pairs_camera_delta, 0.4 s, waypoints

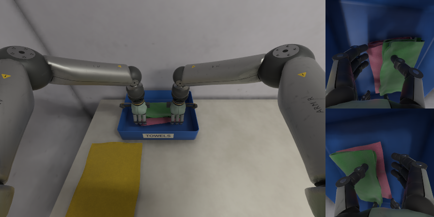R 76 45 764, 0 55 84, -1 84 -55, 55, tips 0 -37 145, 23 35 147, 0 36 147, -23 35 147. L -119 46 765, 0 55 84, 2 -84 55, 54, tips 0 36 145, 23 -35 147, 0 -35 147, -23 -35 147. Base. Head 0 48. Camera 666, 0 -67 -75

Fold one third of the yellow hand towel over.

R: position x=-2 y=-15 z=-22 rotation rx=-1.2 ry=-1.1 rz=-1.3 grip=+1 thumb thumb_x=+0 thumb_y=-1 thumb_z=+0 index index_x=+0 index_y=+0 index_z=+0 middle middle_x=+0 middle_y=+1 middle_z=+0 ring ring_x=+0 ring_y=+0 ring_z=+0 | L: position x=-1 y=-14 z=-19 rotation rx=-1.3 ry=-1.2 rz=-1.4 grip=+2 thumb thumb_x=+0 thumb_y=+1 thumb_z=+0 index index_x=+0 index_y=-1 index_z=+0 middle middle_x=+0 middle_y=-1 middle_z=+0 ring ring_x=+0 ring_y=-1 ring_z=+0 | base forward=+0 left=+0 turn_left=+0.0
